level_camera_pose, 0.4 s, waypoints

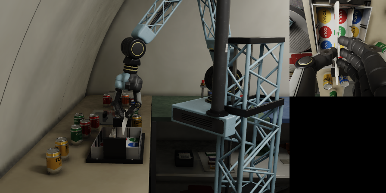R -83 341 1224, -13 99 1, -99 -13 6, 0, tips 0 -12 175, 30 9 178, 0 11 178, -30 8 177. Base. Camera 1362, 0 22 98, 100 0 0
R479585556487599501401487506000t500500500i500500500m500500500r500500500 B500500500

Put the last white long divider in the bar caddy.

R480596556486599502401485507000t500506498i500497499m500493497r500499500
